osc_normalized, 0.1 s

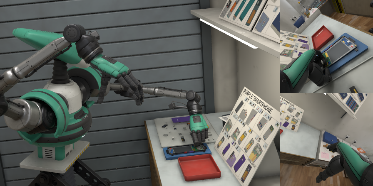R 415 -413 1301, 0 0 -100, 100 0 0, 96, tips 15 -12 123, 21 106 124, 4 106 125, -13 107 122, -28 104 102. L 513 284 867, 0 0 -100, -28 96 0, 9, tips 17 -30 106, 18 -64 107, 6 -43 74, -10 -40 66, -22 -39 59. Base. Camera 797 -1554 1650, -26 93 -27, 96 25 -9

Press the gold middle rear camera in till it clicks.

[0.000, 0.000, 0.000, 0.000, 0.000, 0.000, -1.00, 0.000, 0.000, 0.000, 0.000, 0.000, 0.000, 0.000, 0.000, 0.000, 0.000, 0.000, 0.000, 0.000, 0.000, 0.000, 0.001, -0.002, 0.014, 0.000, 0.000, 0.000, 0.81, 0.000, 0.000, 0.000, 0.000, 0.000, 0.000, 0.000, 0.000, 0.000, 0.000, 0.000, 0.000, 0.000, 0.000, 0.000, 0.000, 0.000, 0.000]
